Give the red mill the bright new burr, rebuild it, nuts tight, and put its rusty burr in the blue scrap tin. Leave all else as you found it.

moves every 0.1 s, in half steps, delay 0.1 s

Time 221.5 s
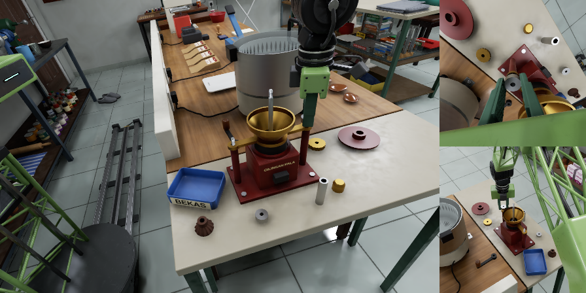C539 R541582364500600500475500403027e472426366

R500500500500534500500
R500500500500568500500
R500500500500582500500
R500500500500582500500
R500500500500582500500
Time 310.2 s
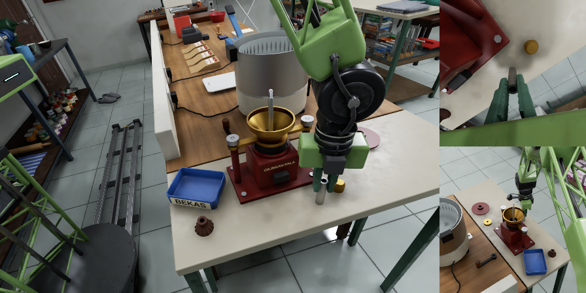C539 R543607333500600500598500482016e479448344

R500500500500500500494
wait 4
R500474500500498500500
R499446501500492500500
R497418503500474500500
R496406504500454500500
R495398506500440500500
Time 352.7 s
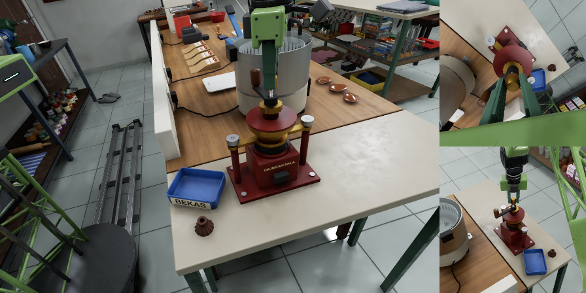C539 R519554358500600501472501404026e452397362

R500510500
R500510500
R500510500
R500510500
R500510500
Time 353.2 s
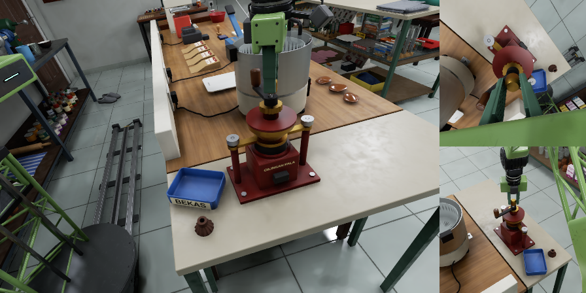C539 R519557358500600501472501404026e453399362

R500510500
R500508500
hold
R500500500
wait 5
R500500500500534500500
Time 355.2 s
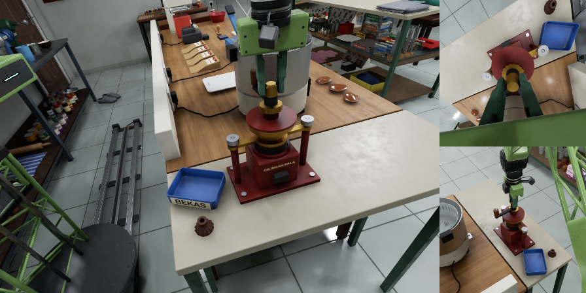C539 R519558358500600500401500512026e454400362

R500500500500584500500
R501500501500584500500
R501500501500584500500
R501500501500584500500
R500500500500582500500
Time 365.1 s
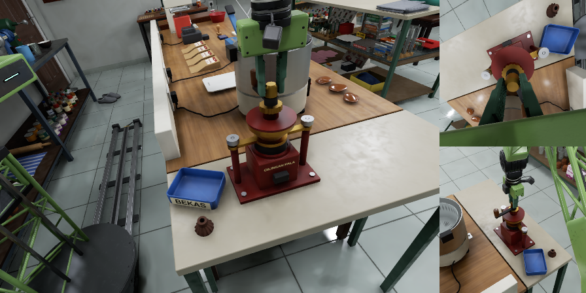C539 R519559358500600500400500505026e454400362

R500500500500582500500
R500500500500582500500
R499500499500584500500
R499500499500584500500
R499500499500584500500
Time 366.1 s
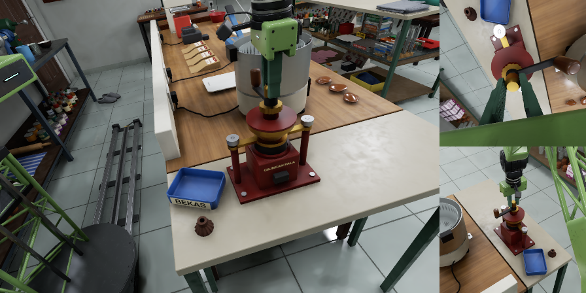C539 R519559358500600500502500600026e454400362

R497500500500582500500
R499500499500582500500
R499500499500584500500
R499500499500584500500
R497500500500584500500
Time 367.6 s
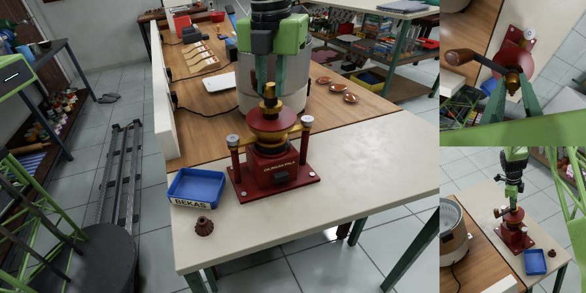C539 R519559358500600500572500431026e454400362

R499500501500582500500
R499500501500582500500
R500500500500574500500
R500500500500542500500
R500500500500514500500
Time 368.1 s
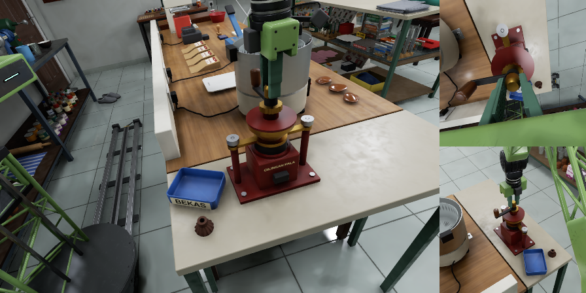C539 R519559358500600500517500401026e454400362

hold
hold
R500500500500500500510
hold
hold
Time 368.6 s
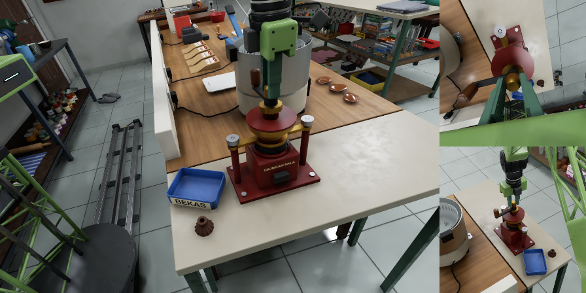C539 R519559358500600500515500401036e454400362

hold
R500500500500488500500
R500500500500458500500
R500500500500430500500
R500500500500418500500
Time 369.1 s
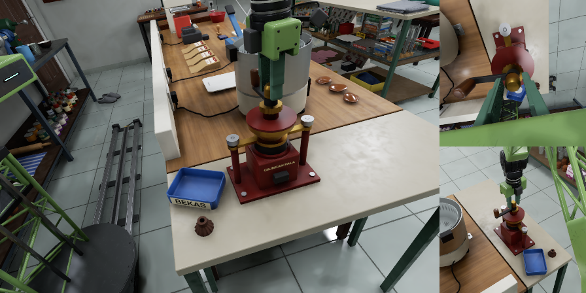C539 R519559358500600500542500409036e454400362

R500500500500418500500
R500500500500418500500
R500500500500416500500
R500500500500416500500
R500500500500418500500
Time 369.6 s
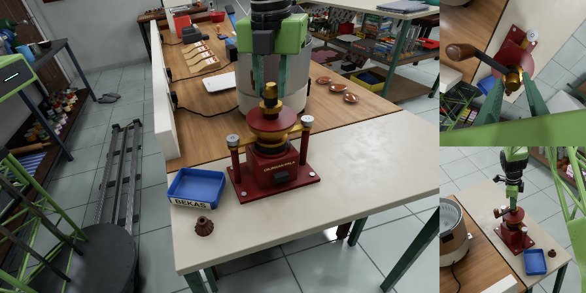C539 R519559358500600500594500465036e454400362

R500500500500418500500
R500500500500416500500
R500500500500416500500
R500500500500416500500
R500500500500416500500
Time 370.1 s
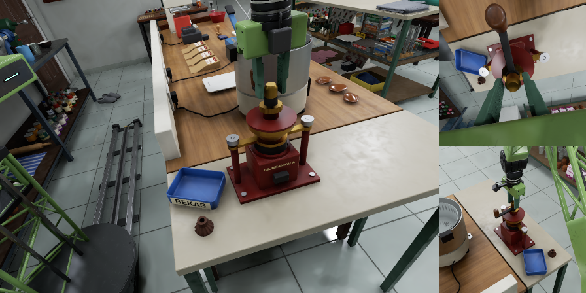C539 R519559358500600500592500540036e454400362

R500500500500418500500
R500500500500418500500
R500500500500416500500
R500500500500416500500
R500500500500418500500
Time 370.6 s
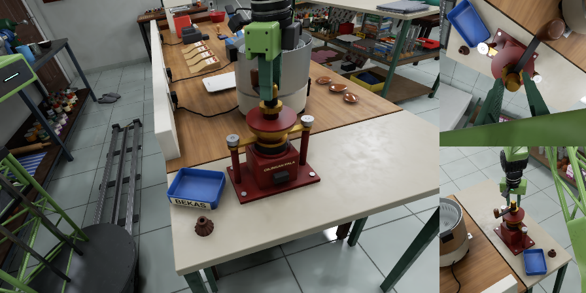C539 R519559358500600500538500593036e454400362

R500500500500418500500
R500500500500416500500
R500500500500416500500
R500500500500416500500
R500500500499418499500
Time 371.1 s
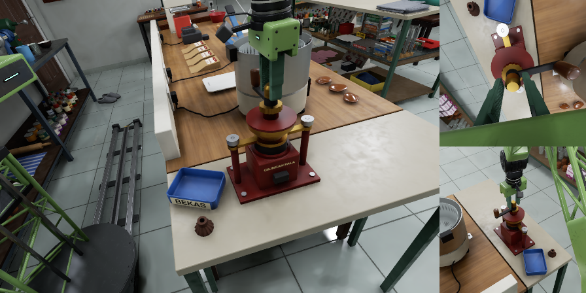C539 R519559358500600500462500593036e454400362

R500500500499418499500
R500500500500416500500
R500500500500416500500
R500500500500418500500
R500500500500418500500
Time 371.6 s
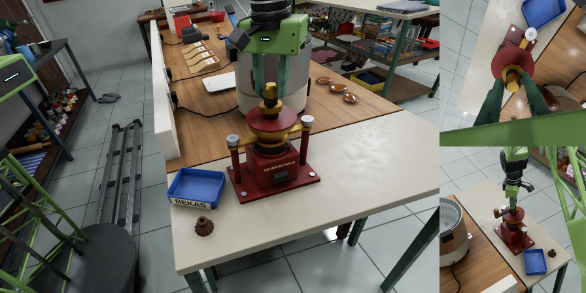C539 R519559358500600500409500540036e454400362

R500500500500416500500
R500500500500416500500
R500500500500416500500
R500500500500416500500
R500500500500418500500
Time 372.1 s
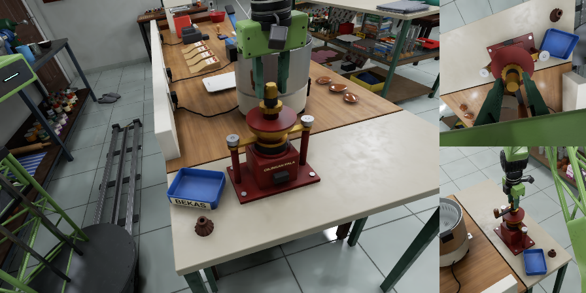C539 R519559358500600500407500464036e454400362

R500500500500418500500
R500500500500416500500
R500500500500416500500
R500500500500418500500
R500500500500432500483
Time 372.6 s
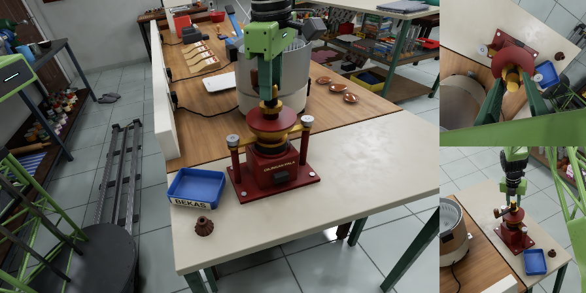C539 R519559358500600500457500410036e454400362

R500502500500464500500
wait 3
R499500499500500500492
hold
hold
R499500501500536500500
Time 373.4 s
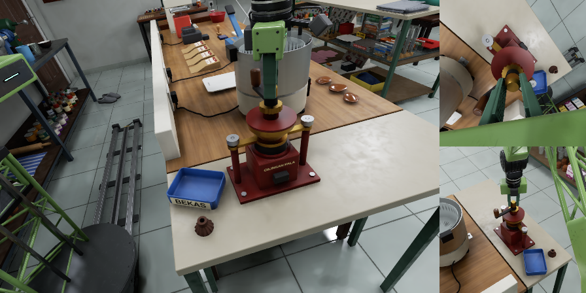C539 R519559358500600500473500404026e455400362

R499500501500570500500
R500500500500584500500
R499500499500586500500
R499500499500586500500
R499500499500584500500
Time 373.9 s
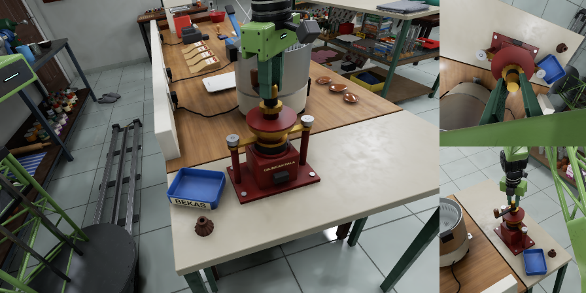C539 R519559358500600500420500439026e455400362

R500500500500584500500
R500500500500584500500
R500500500500584500500
R499500499500584500500
R499500499500584500500
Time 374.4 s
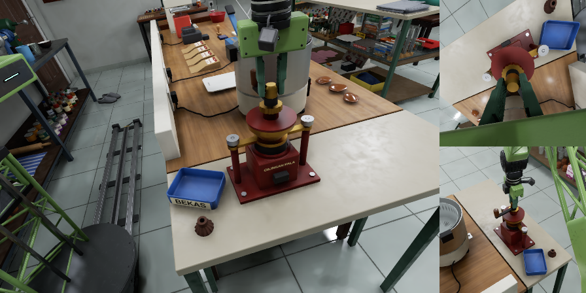C539 R519559358500600500401500513026e454400362

R499500499500584500500
R500500500500584500500
R499500501499584501500
R500500500500584500500
R499500499500586500500
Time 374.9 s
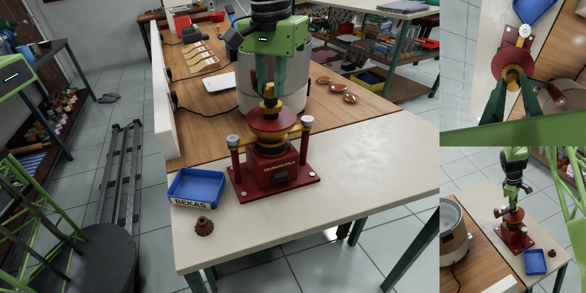C539 R519559358500600500438500579026e455400362

R499500499500586500500
R500500500500584500500
R500500500500584500500
R500500500500584500500
R499500499500584500500
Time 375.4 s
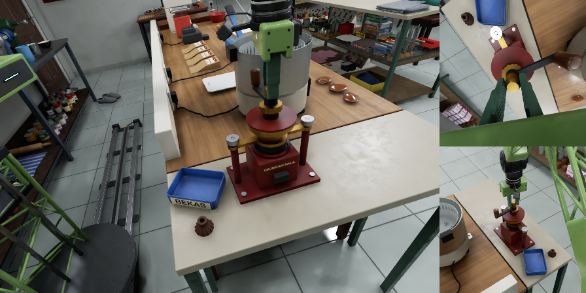C539 R519559358500600500512500599026e455400362

R499500499500584500500
R499500499500584500500
R500500500500584500500
R499500501500584500500
R500500500500584500500
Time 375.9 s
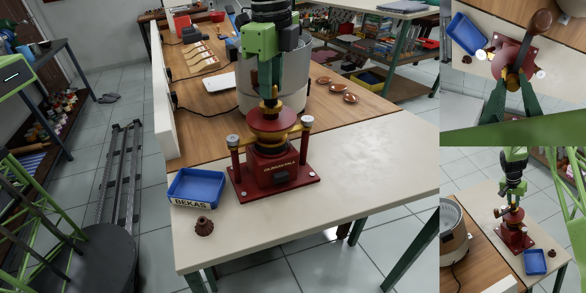C539 R519559358500600500578500562026e455400362

R499500499500584500500
R499500499500584500500
R499500499500584500500
R500500500500584500500
R500500500500584500500
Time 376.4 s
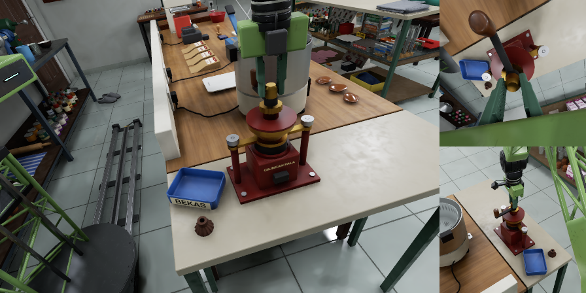C539 R519559358500600500599500490026e455400362

R500500500500584500500
R499500499500584500500
R499500499500584500500
R499500499500586500500
R500500500500586500500
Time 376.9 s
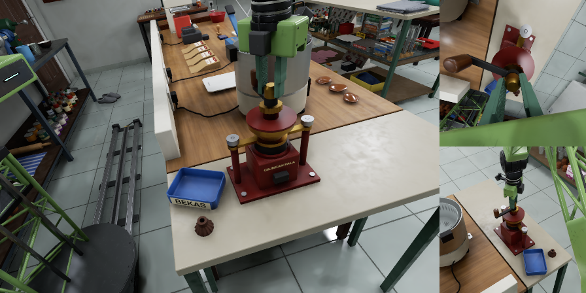C539 R519559358500600500563500423026e455400362

R499500501500584500500
R499500499500564500500
R499500499500532500500
hold
hold
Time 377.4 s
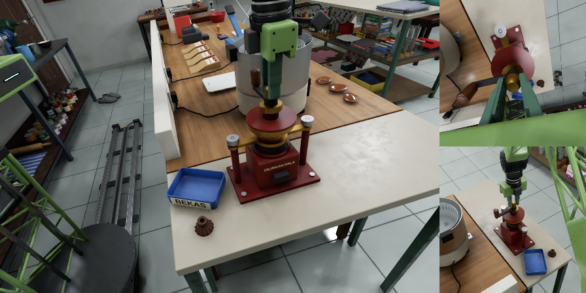C539 R519559358500600500515500401026e455400362

R499500501500500500510
hold
hold
hold
R501500499500492500500
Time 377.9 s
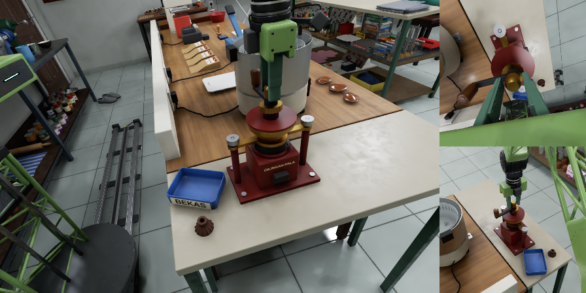C539 R519559358500600500514500401036e455400362

R501500499500464500500
R500500500500434500500
R500500500500420500500
R500500500500418500500
R500500500500416500500
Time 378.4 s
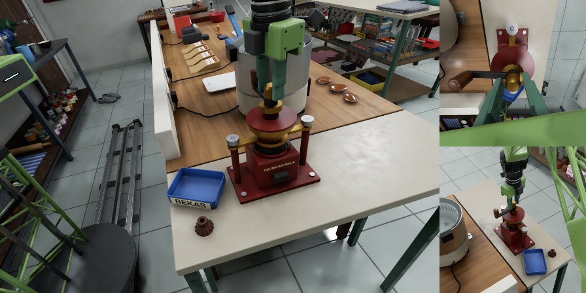C539 R519559358500600500559500419036e455400362

R500500500500416500500
R500500500500416500500
R500500500500418500500
R500500500500418500500
R500500500500416500500
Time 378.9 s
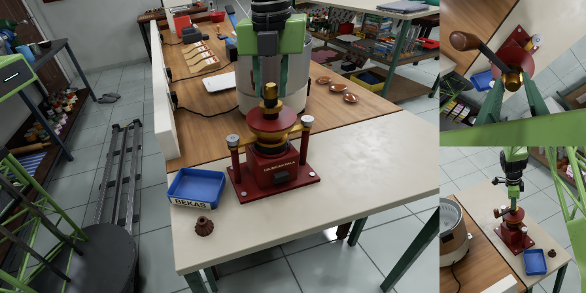C539 R519559358500600500599500483036e455400362

R500500500500416500500
R500500500500416500500
R500498500500418500500
R500498500500418500500
R500500500500416500500
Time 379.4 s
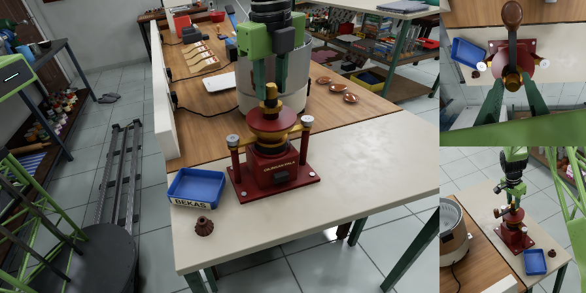C539 R519559358500600500582500557036e455400362

R500502500500416500500
R500500500500416500500
R500500500500416500500
R500500500500418500500
R500500500500418500500
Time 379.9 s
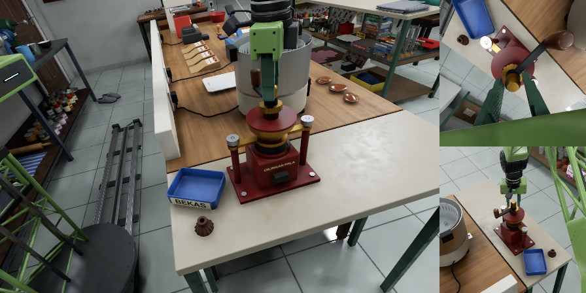C539 R519559358500600500519500598036e455400362

R500500500500416500500
R500500500500416500500
R500500500500416500500
R500500500500418500500
R500498500500418500500
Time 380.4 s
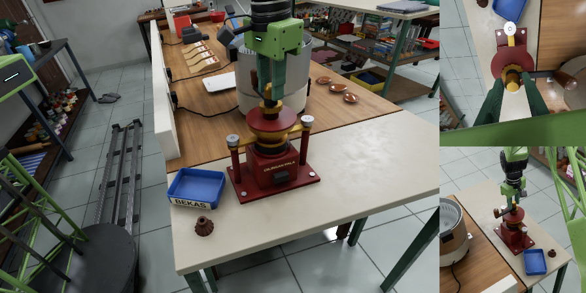C539 R519559358500600500445500583036e455400362

R500500500500416500500
R500500500500416500500
R500500500500416500500
R500500500500416500500
R500500500499418499500
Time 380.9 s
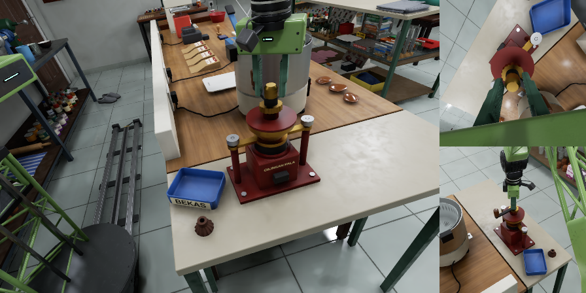C539 R519559358500600500402500521036e455400362

R500500500499418499500
R500500500500416500500
R500500500500416500500
R500500500500418500500
R500498500500418500500
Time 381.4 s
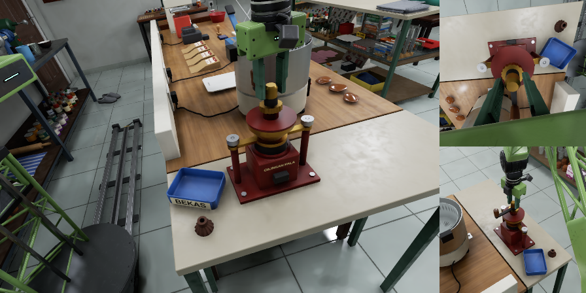C539 R519559358500600500415500447036e454400362

R500500500500416500500
R500500500500416500500
R500500500500426500483
R500500500500458500500
hold
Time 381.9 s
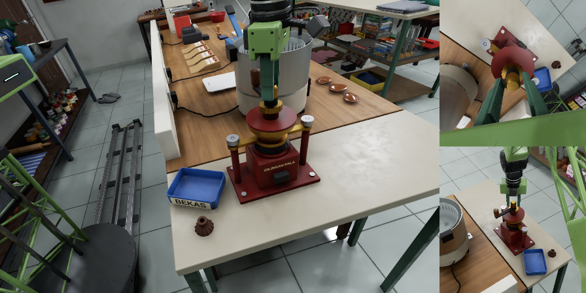C539 R519559358500600500470500405031e454400362

hold
R500500500500500500500
R500500500500500500492
hold
hold
R500500500500534500500
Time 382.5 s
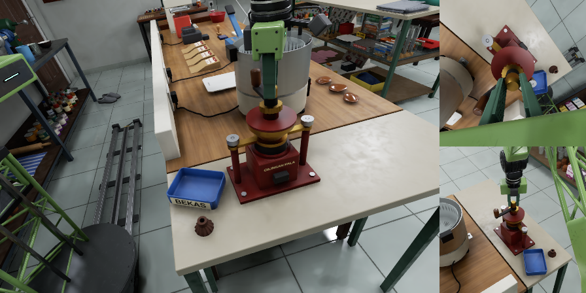C539 R519559358500600500472500404026e454400362

R500500500500568500500
R500500500500582500500
R500500500500584500500
R500500500500584500500
R500500500500584500500
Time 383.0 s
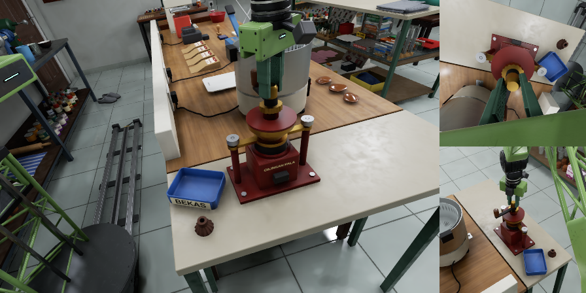C539 R519559358500600500416500445026e454400362

R499500499500584500500
R499500499500584500500
R499500499500582500500
R499500499500582500500
R499500499500584500500
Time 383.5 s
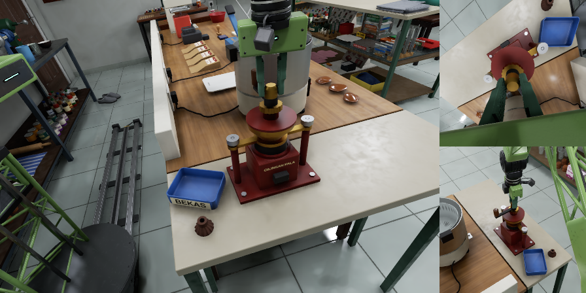C539 R519559358500600500402500519026e455400362

R499500499500584500500
R499500499500584500500
R499500499500584500500
R499500499500584500500
R499500499500582500500
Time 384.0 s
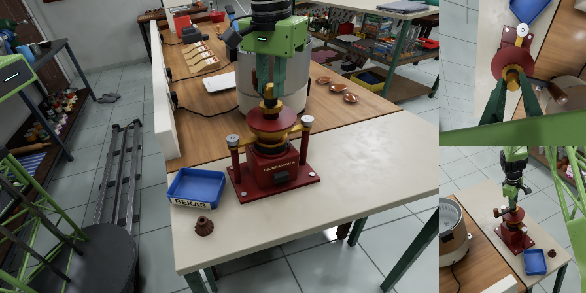C539 R519559358500600500443500582026e455400362

R499500499500582500500
R497500500500584500500
R497500500500584500500
R497500500500584500500
R497500500500584500500
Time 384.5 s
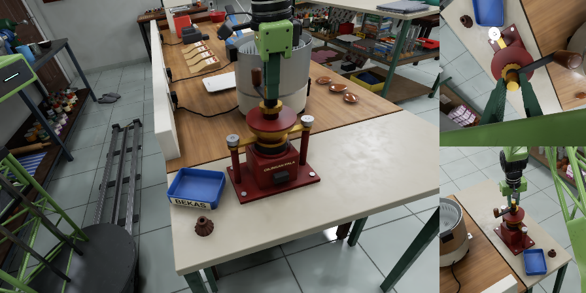C539 R519559358500600500517500599026e455400362

R497500500500584500500
R497500500500584500500
R497500500500582500500
R497500500500582500500
R497500500500584500500
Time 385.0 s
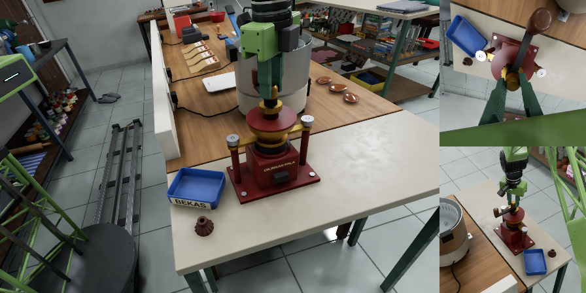C539 R519559358500600500581500559026e455400362

R497500500500584500500
R499500501500584500500
R499500501500584500500
R499500501500584500500
R499500501500582500500
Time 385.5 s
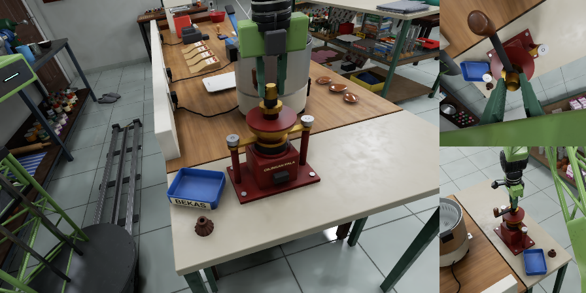C539 R519559358500600500599500485026e455400362

R499500501500582500500
R499500501500584500500
R499500501500584500500
R500500500500584500500
R500500500500584500500
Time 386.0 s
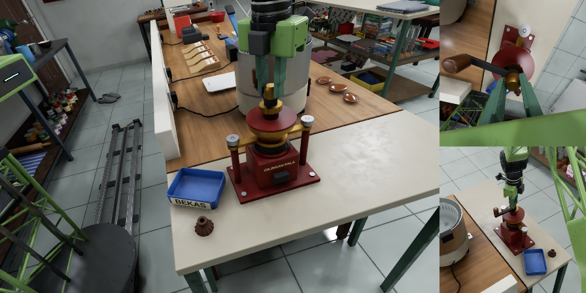C539 R519559358500600500561500421026e455400362

R500500500500584500500
R500500500500572500500
R500500500500542500500
hold
hold
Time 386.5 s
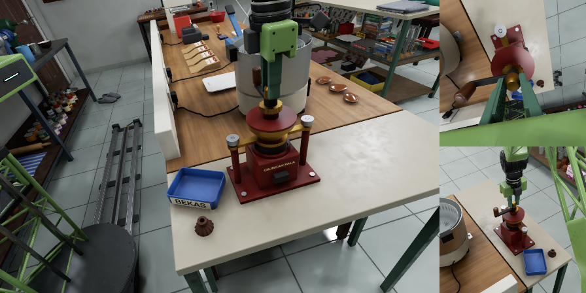C539 R519559358500600500516500401026e455400362

R500500500500500500510
hold
hold
hold
hold
R500500500500476500500
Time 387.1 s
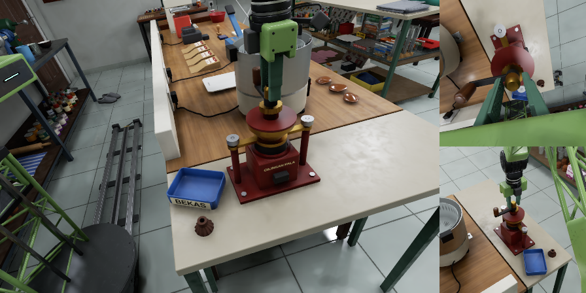C539 R519559358500600500516500401036e455400362

R500500500500444500500
R500500500500424500500
R500500500500418500500
R500500500500418500500
R500500500500418500500
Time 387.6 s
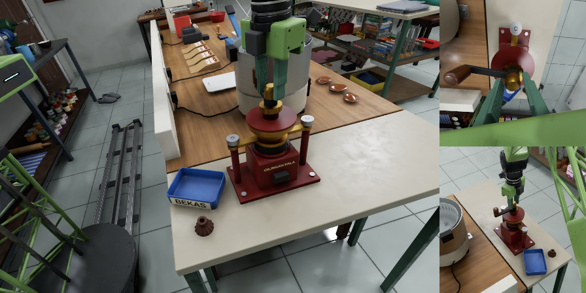C539 R519559358500600500567500425036e455400362

R500500500500418500500
R500500500500418500500
R500500500500420500500
R500500500500420500500
R500502500500418500500
